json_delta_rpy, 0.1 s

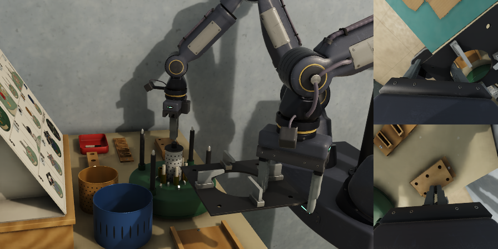R 396 -374 55, 0 0 -100, -49 -87 0, 7. L 358 252 181, -1 0 -100, 72 -69 0, 75. Base. Camera 720 825 546, -27 -90 -35, -96 27 5

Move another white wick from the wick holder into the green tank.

{"right": {"position": {"x": 0.2, "y": 0.6, "z": 12.5}, "grip": 0.00}, "left": {"grip": 0.59}}
